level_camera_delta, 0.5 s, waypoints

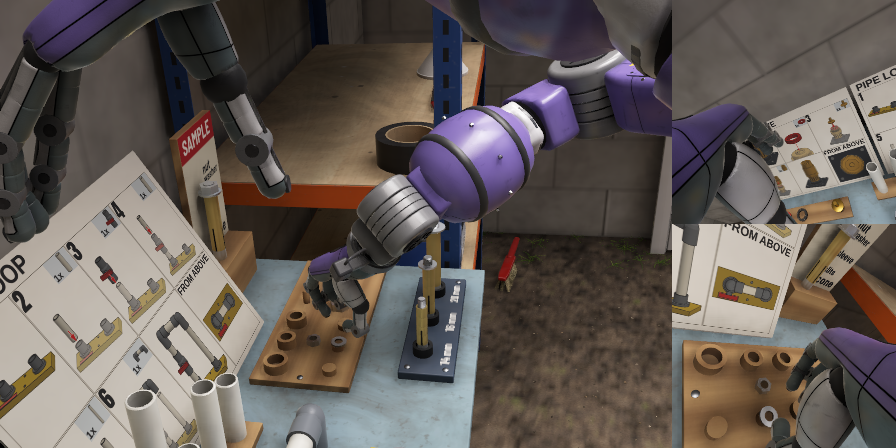R -37 561 811, -1 100 2, -62 -2 79, 18, tips 17 24 106, 17 70 108, 6 44 74, -10 40 66. L -102 148 345, 0 100 0, 100 0 8, 96, tips 15 12 123, 21 -106 124, 4 -106 125, -13 -107 122. Base. Camera 597, -3 45 89, 100 7 0

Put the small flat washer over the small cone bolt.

R500533500500500500492t501505500i500492500m500500501r500500500 L500500500
